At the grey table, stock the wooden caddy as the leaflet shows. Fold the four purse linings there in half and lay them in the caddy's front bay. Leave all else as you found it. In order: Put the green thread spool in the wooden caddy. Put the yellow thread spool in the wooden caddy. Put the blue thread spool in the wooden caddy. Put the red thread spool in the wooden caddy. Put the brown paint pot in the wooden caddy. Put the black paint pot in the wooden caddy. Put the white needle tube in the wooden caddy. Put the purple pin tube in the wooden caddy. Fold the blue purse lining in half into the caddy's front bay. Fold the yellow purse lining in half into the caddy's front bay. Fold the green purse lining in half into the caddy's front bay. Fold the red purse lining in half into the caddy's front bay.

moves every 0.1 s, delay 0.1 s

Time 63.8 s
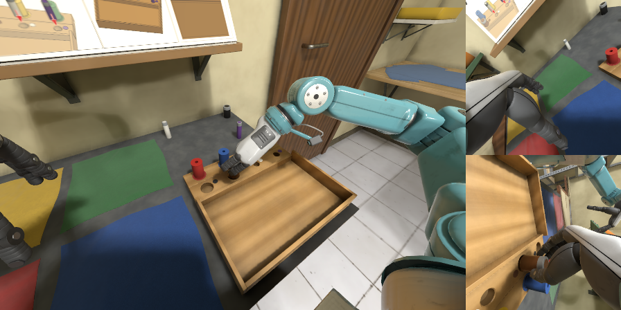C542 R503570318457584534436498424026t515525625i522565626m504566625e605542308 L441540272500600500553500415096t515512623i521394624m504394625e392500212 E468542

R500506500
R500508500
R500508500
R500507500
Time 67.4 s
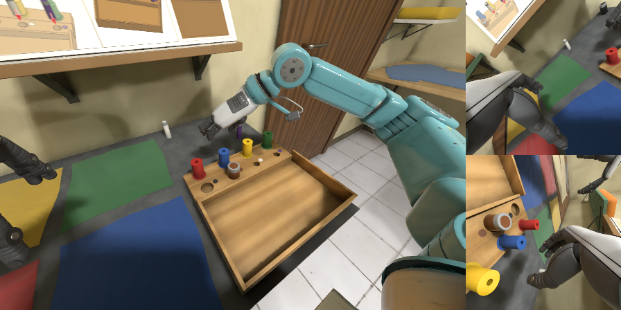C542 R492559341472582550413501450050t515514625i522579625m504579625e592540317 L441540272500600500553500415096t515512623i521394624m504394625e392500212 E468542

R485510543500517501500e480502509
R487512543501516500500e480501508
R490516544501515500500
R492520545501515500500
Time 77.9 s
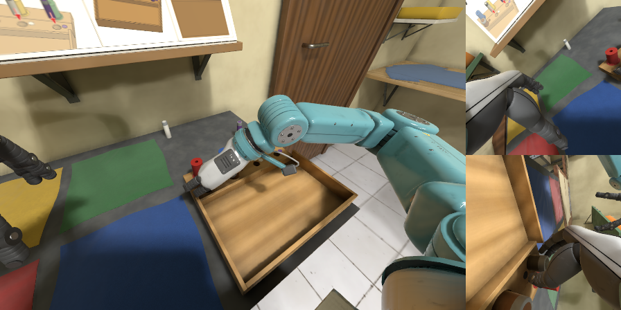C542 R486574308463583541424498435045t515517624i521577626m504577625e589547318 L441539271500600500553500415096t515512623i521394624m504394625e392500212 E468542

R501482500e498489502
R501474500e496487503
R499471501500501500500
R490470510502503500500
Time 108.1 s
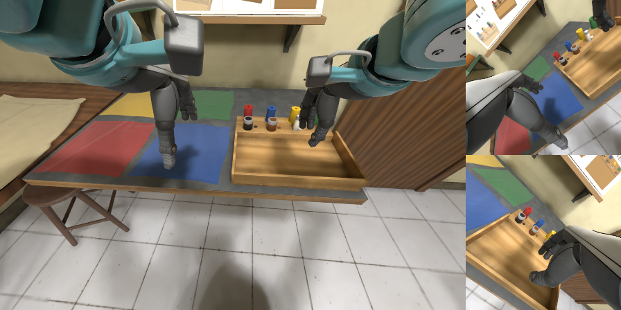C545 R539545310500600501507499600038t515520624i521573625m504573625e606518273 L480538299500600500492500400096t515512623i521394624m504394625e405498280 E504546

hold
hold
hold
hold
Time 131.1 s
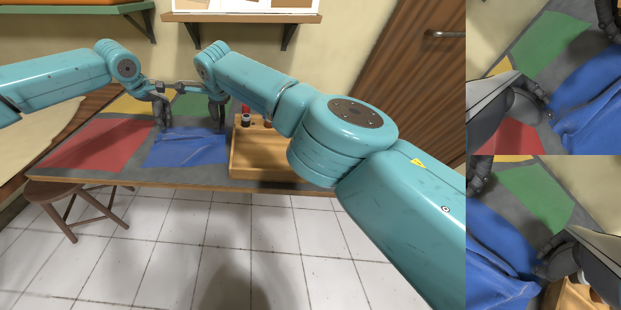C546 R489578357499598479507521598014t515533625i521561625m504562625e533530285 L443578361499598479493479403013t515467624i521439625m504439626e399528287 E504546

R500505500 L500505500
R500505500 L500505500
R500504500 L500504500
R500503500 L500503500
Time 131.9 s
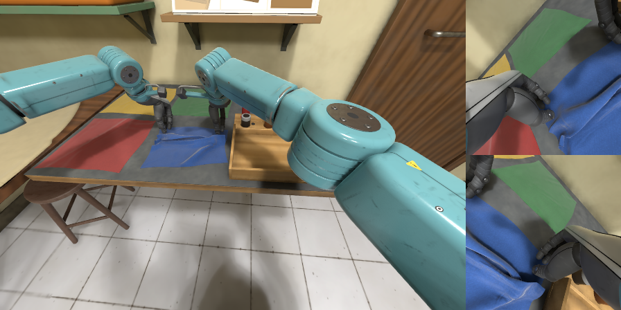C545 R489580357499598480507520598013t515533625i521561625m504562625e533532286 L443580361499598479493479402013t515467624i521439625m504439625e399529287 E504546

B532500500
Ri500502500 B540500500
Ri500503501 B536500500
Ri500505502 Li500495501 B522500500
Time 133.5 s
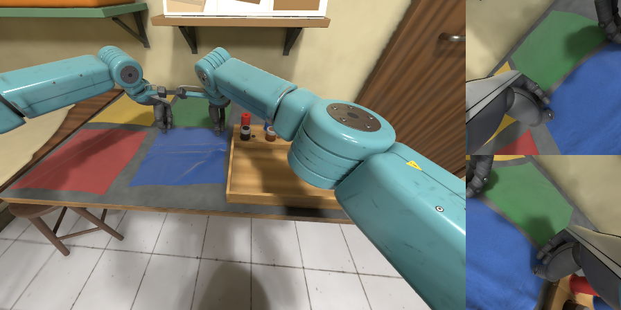C546 R489580357499598480507520598014t515532625i521561625m504562626e533532286 L443580361499598479493479402014t515467624i521439625m504439625e399529287 E504546

R500491500i501504501 L500492501i501496501
R500490499i500498500 L500490499i500502500
Ri500496499 Li500504499
L500498500
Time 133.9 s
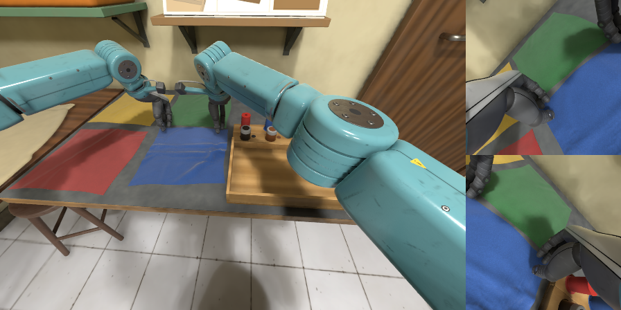C546 R489577357499598480507521598016t515532625i521565626m504561626e533530285 L443577361499598479493479402016t515467624i522435626m504439625e399528287 E504546

L500500501
Ri500499500
hold
R500499498501500500500t500495500i500505500m500505500 L500499498501500500500t500506500i500495500m500494500
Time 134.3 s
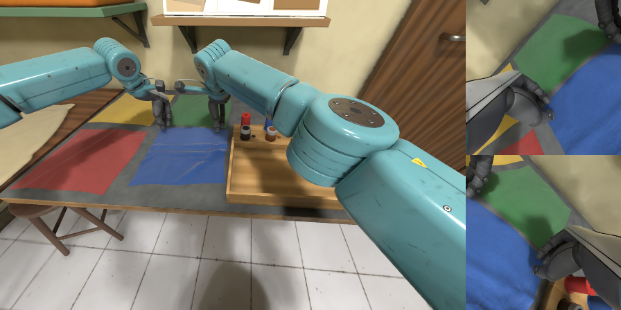C546 R489577357499598479507521598014t515532625i521562625m504561626e533530285 L443577361499598479493479402014t515468624i521438625m504439625e400528287 E504546

R500497495502500500500t500489500i500511500m500511500 L500498494t500512500i500489500m500488500
R501496491502499500500t500484500i500515500m500515500 L500496490502499500500t500516500i500485500m500487500
R500496488503499500500t500483500i500517500m500517500 L500496487503499500500t500517500i500484500m500485500
R500496487503499500500 L500496485503499500500i500489500m500488500
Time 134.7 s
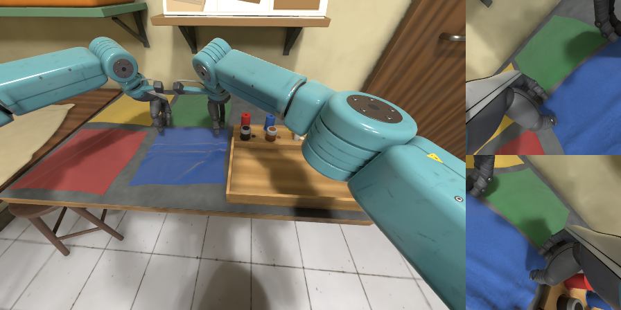C546 R489576355499598482506518598040t515520625i521575626m504574626e539530287 L443576358499598481494481402040t515481624i521425626m504426625e397527286 E504546

R501496486503499500500i500506500 L500496485502500500500
R501496486503499500500 L500496485502499500500
R500497487503499500500 L500497486503499499500
R500498487502499500500 L500498486503499499500
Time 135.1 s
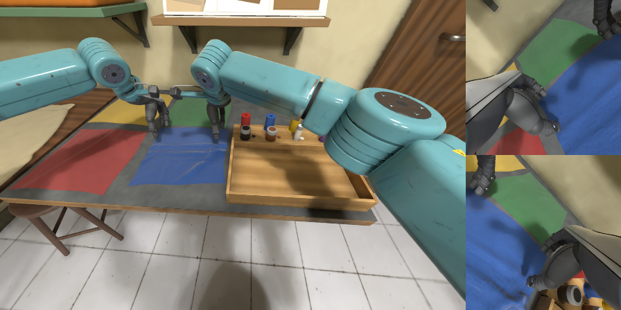C546 R489574349499599487505513599057t515511625i521583626m504583626e548530289 L443574352499599485495485401058t515490624i521417626m504417625e392527282 E504546

R500498487502499500500 L499498487503499500500
R500499488503499500500 L500498487503499500500
R499500488503499500500e509496501 L500499487503500500500
R499501487503499500500 L499500486502500500500e492496491
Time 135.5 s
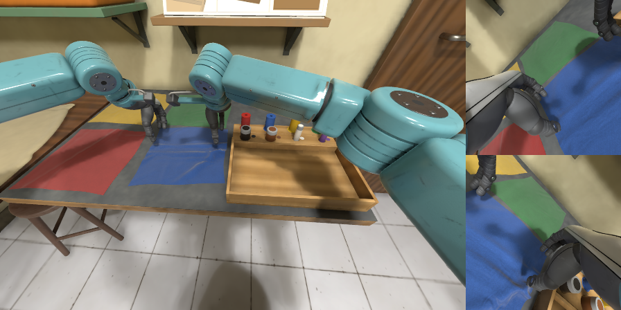C546 R489573344500600492503508600057t515511625i521583626m504583626e553530290 L443573346500600490496490401058t515490624i521417626m504416625e388527278 E504546

R499501486503499500500 L499500486503499500500e491497490
R499501485503499500500 L499500485503499500500
R499502486503499500500 L499502485503499500500
R499502487503499500500 L499502485503499500500
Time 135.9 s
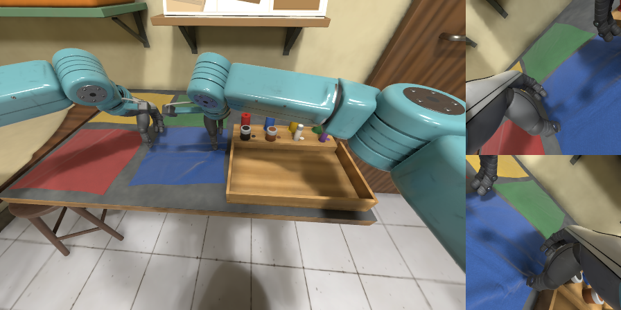C546 R488574338500600497502503600057t515511625i521583626m504583626e557529290 L442573340500600495497495400058t515490624i521417626m504416625e384527274 E504546

R500503488503499500500 L499502486504499500500
R499503491 L499503488503499500500
R500503495501500499500 L499504491502499500500
R500504498 L500504495
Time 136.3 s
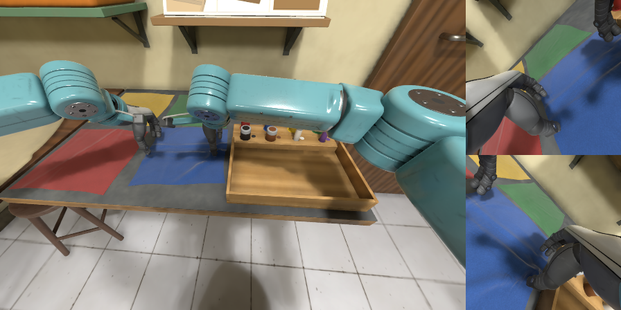C546 R488575334500600500501500600057t515511625i521583626m504583626e560530290 L442574335500600500499500400058t515490624i521417626m504416625e380528270 E504546

R500506499500500500500 L500506497
R500509499 L500508499
R500510500 L500510500
R500509500 L500509500
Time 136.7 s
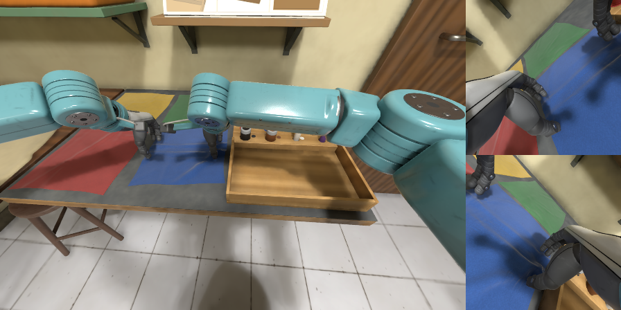C546 R488578334500600501501499600057t515511625i521583626m504583626e560531290 L442577334500600500499500400058t515490624i521417626m504416625e380529269 E504546

R500507500 L500508500
R500506500 L500507500
R500505501 L500506500
R500504500 L500504500
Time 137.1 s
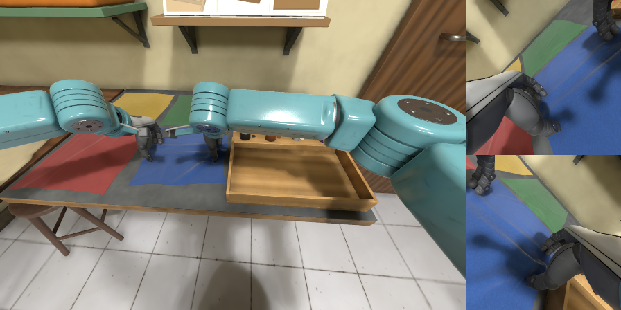C546 R488581334500600501501499600057t515511625i521583626m504583626e560533291 L442580334500600500499500400058t515490624i521417626m504416625e380531269 E504546

L500503500
R500503500
Rt500499500 Lm501500500
hold
Rm500501500
Rt501499500
Rt501502500i500498500m500497500 Lt500497500i500503500m500503500
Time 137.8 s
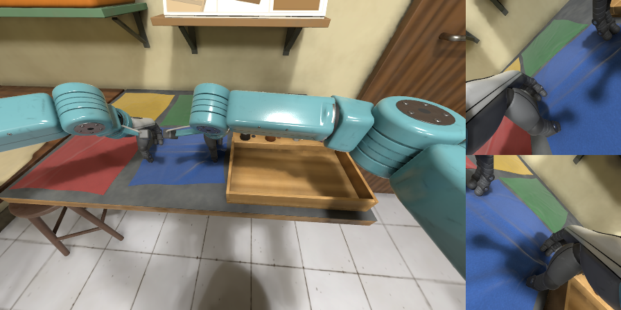C546 R488581334500600501501499600058t515510625i521583626m504583625e560533291 L442581334500600501499501400058t515490624i521417625m504417625e380531269 E504546

Rt500508500i500492500m500491500 Lt500491500i500508500m500508500
Rt500512500i500488500m500488500 Lt500488500i500512500m500512500
Ri500488500m500488500 Lt500488500i500512500m500512500
Rt501506499i500497499m500499499 Lt500490500i500506500m500505500
Rt502518497i499490498m500497499 Lt500497500i500505500m500504500
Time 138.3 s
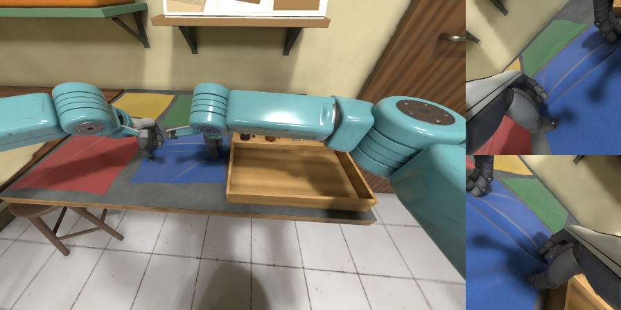C545 R488581334500600500501500600046t514513625i521574626m504574625e560533291 L442581334500600501499501400042t515483625i521425626m504426625e380531269 E504546

Rt503528494i499484496m500493498 Lt500496500
Rt503529493i499484496m500491498 Lt501495499i499505499
Rt502521494i500488496m500491498 Lt501484496i499512497m500505498
Rt500507498i500494499m500493499 L500502500500500500500t502477494i499516496m500507498
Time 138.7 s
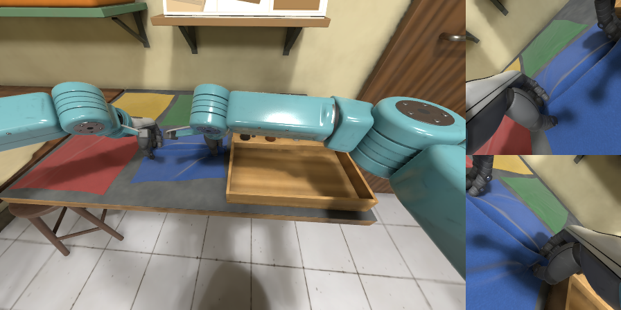C546 R488581334500600500501500600008t517539620i520557622m504566624e560534291 L442581334500600500499500400033t515479625i521430626m504431625e380531269 E504546

Rt499498502i500499501m500496501 L500502500t501485496i500511497
Rt499495502i500500501 Lt500497500i500503500
Rt499494502i500500501 Lt499504502i500499501m500501501
Rt499495502i500501501m500499501 Lt499506502i500498501m500500501
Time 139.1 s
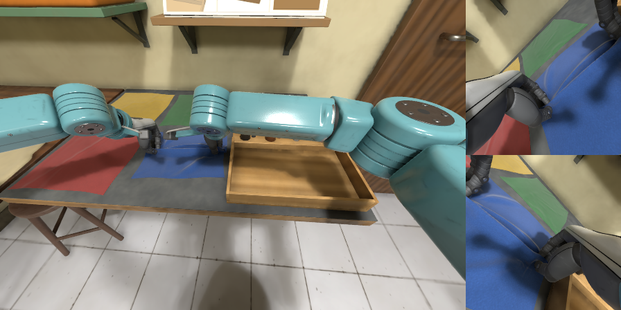C546 R488581334500600501501499600003t516540621i520555623m504560624e560534291 L442581334500600500499500400005t516460620i521443623m504438623e380531269 E504546

Rt499495502i500502501m500500501 Lt500505502i500498501m500500501
Rt500496502 Lt500504502
Rt500497501i500501501 Lt500503501i500498501
Rt500496501i500501501 Lt500503501
hold
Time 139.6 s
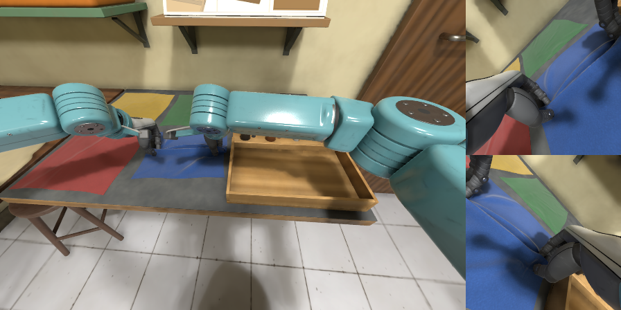C546 R488581334500600501501499600009t515535623i521557624m504560624e560534291 L442581334500600501499501400011t516466623i521441624m504438624e380531269 E504546

Lt500504501m500500501
hold
Rt500498501 Lt500502501
R500501500t500502500i500498500m500498500 L500501500t500498500i500502500m500501500
R500500500 L500500500t500493498i500505499m500503499
R500499500 L500499500t500492498i500506499
L500498500t500496499
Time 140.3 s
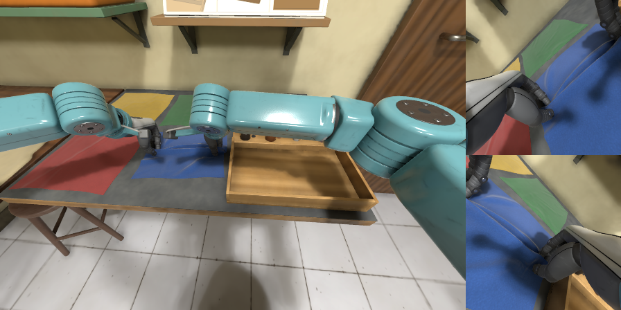C546 R488581334500600501501499600008t516535623i521556625m504559625e560533290 L442581334500600500499500400006t516463623i521443624m504440624e380531269 E504546

R500498500t500499500 Lt500500501i500501500m500501500
R500499500t500497501i501506501m500503501 Lt500503501i500499500
Li500499501m500500501
Lt500503501i500499501
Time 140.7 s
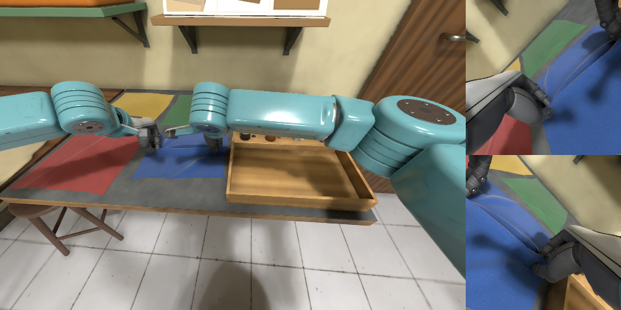C546 R488580334500600501501499600011t515534624i521559625m504560625e560533291 L442581334500600500499500400004t516463623i521445624m504442624e380531269 E504546

Rm500501500 Li500499501
Lt500504501i500494500m500497500
Li500495500
hold
L500500499
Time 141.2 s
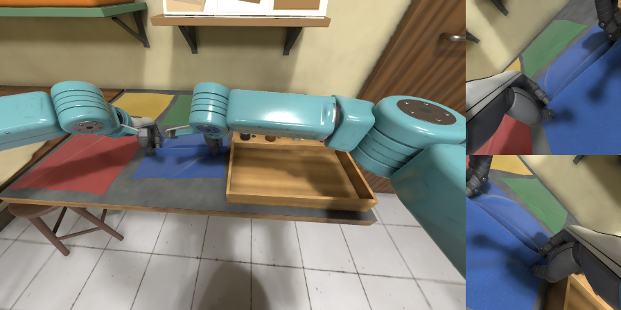C546 R488581334500600501501499600014t515532624i521561626m504561625e560533291 L442581334500600500499500400012t515467624i521440625m504439625e380531269 E504546

hold
hold
hold
Lt501491500i500506500m500508499
hold
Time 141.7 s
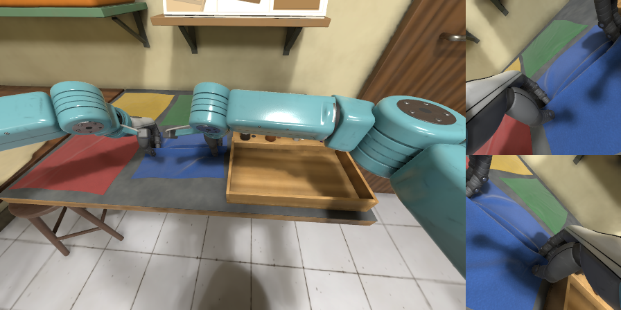C546 R488581334500600501501499600014t515532624i521561626m504561625e560533291 L442580334500600500499500400014t515467624i521439625m504439625e379531269 E504546

Li500507499m500507499
Li500505499
hold
hold
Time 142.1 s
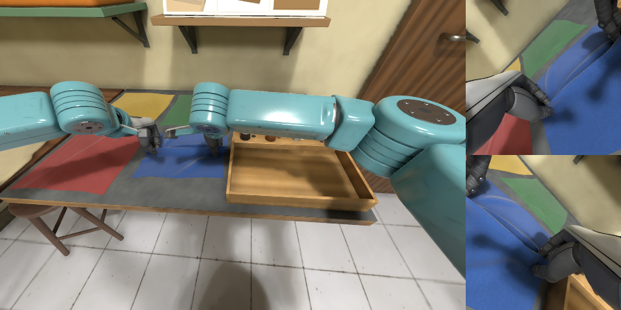C546 R488581334500600501501499600014t515532624i521561626m504561625e560533291 L442580334500600500499500400000t516461625i521446625m504447624e380531269 E504546

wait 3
Rt500509499i500493499m500491498
hold
Rt500507500i499492499
hold
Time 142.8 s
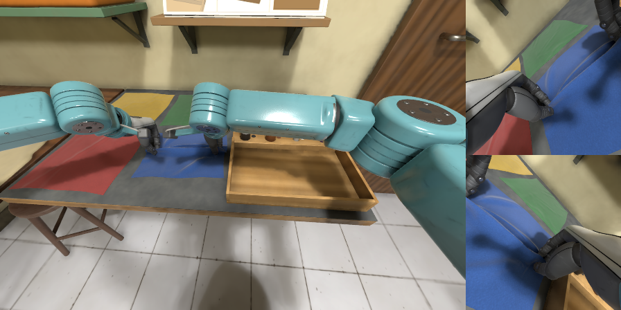C546 R488581334500600501501499600002t515538624i521556625m504555624e560533291 L442580334500600500499500400000t516461625i521446625m504447624e380531269 E504546

hold
Ri500498499
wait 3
R500498500 L500499500
R500496500 L500496500
R500494500 L500494500
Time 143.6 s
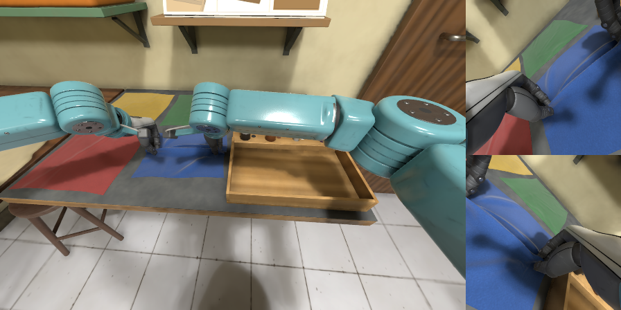C546 R488580334500600501501499600000t515540624i521553625m504553623e560533291 L442580334500600500499500400000t516461625i521446625m504447624e380531269 E504546

R500493500 L500493500
R500492500 L500492500
R500491500 L500491500
R500490500 L500489500
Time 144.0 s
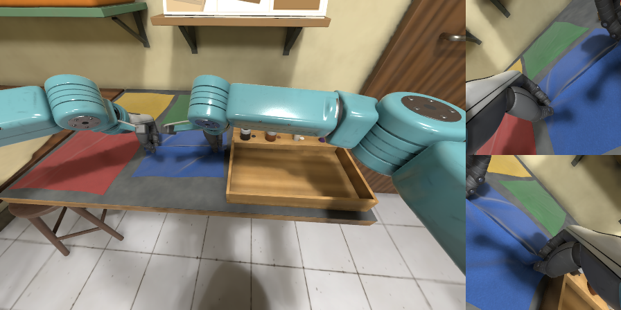C546 R488577334500600501501499600000t515540624i521553625m504553623e560532290 L442578334500600500499500400000t516461625i521446625m504447624e380530269 E504546

R500488500 L500489500
R500488500e500490499 L500488500
R500488500 L500488500
R500488500 L500488500
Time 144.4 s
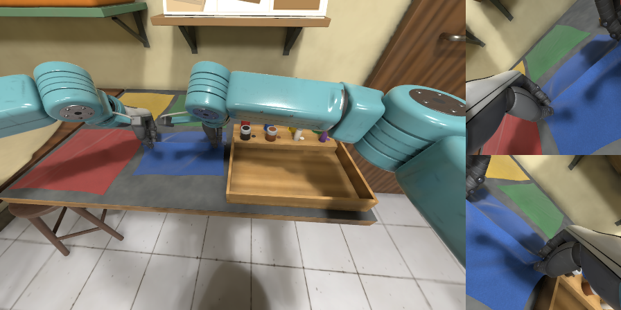C546 R488573334500600501501499600000t515540624i521553625m504553623e560529290 L442574334500600500499500400000t516461625i521446625m504447624e380529269 E504546

R500489500 L500489500
R500490500 L500490500e501493500
R500491500 L500491500
L500495500
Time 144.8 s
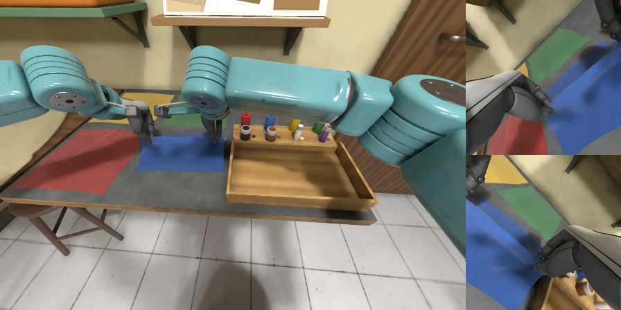C546 R488569334500600501501499600000t515540624i521553625m504553623e559526290 L442569334500600500499500400000t516461625i521446625m504447624e380527269 E504546

R500498500 L500498500
hold
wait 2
R500495500 L500495500
R500489499 L500490500
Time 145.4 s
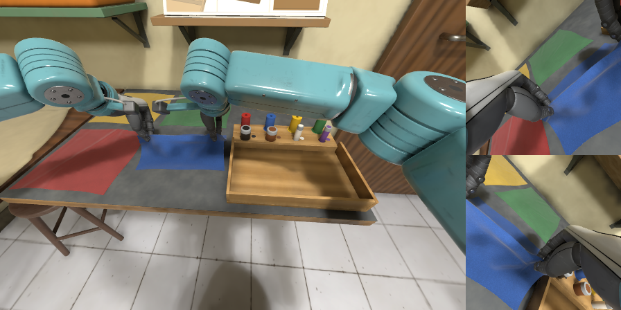C546 R488567334500600501501499600000t515540624i521553625m504553623e559526290 L442567334500600500499500400000t516461625i521446625m504447624e380526269 E504546

R499484499 L500484500
R499482499 L500482499
R500481498 L500480499
R500480497500501500500 L500481499
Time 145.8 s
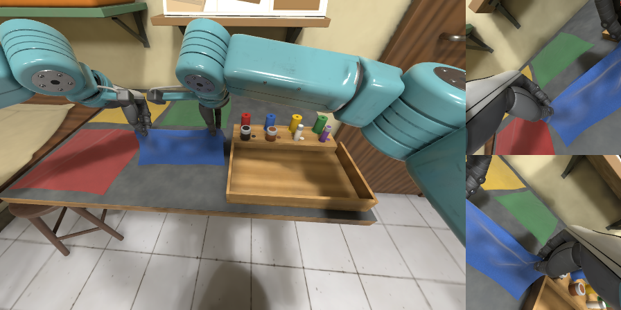C546 R488561333500600501501499600000t515540624i521553625m504553623e559523290 L442561334500600500499500400000t516461625i521446625m504447624e380524269 E504546

R499480497 L500480499500501500500
R500481497 L500481499
R500481496499501500500 L500481498500501500500
R500481495e499485496 L500481498
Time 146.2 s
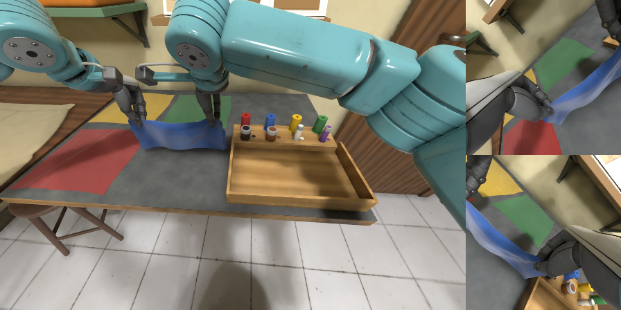C546 R488554332500600501502499600000t515540624i521553625m504553623e558519289 L442554333500600500498500400000t516461625i521446625m504447624e381521269 E504546

R500481495500502500500e498485496 L500481497500501500500
R501481494 L501480497500502500500e501489499
R501481493500502500500 L501481496500502500500
R501481493500502500500e498485495 L501481496500502500500
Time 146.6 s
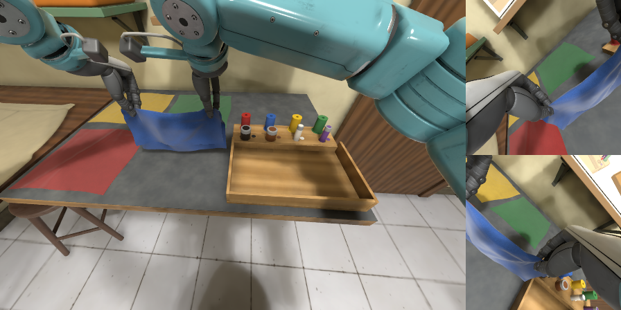C546 R488546330500600500504500600000t515540624i521553625m504553623e557513287 L442546332500600501497501400000t516461625i521446625m504447624e382518269 E504546

R501485494500502500500e500483494 L501485496499502500500
R501489495e499485495 L501488497500502500500
R500495497500501500500 L500494499
R500498499
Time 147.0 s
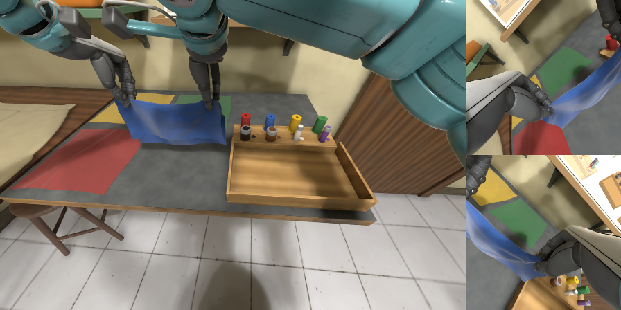C546 R489538327500600500506500600000t515540624i521553625m504553623e557507285 L442538331500600500493500400000t516461625i521446625m504447624e382515269 E504546

hold
hold
hold
hold
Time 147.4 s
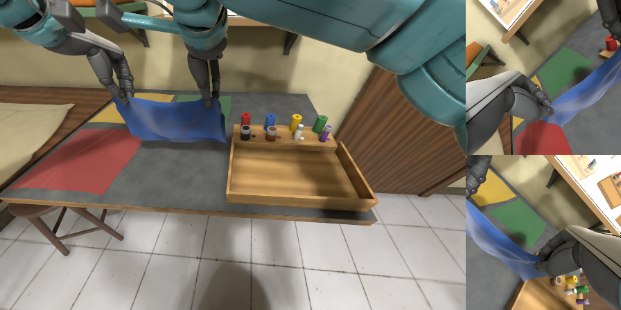C546 R489537327500600500507500600000t515540624i521553625m504553623e557506285 L442537330500600501493501400000t516461625i521446625m504447624e382515268 E504546

hold
hold
hold
hold
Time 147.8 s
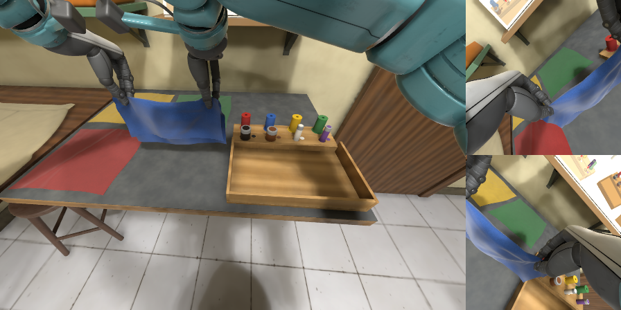C546 R489537327500600500507500600000t515540624i521553625m504553623e557506285 L442538330500600500493500400000t516461625i521446625m504447624e382515268 E504546

hold
hold
hold
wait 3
B495495500
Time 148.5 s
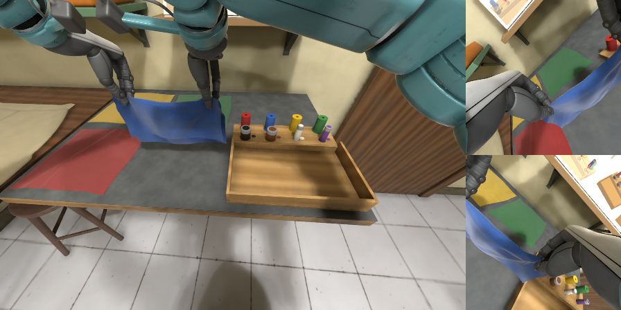C546 R489537327500600500507500600000t515540624i521553625m504553623e557506285 L442538330500600500493500400000t516461625i521446625m504447624e382515268 E504546

B484485500
L502498498 B473474500
B467468500
B467468500
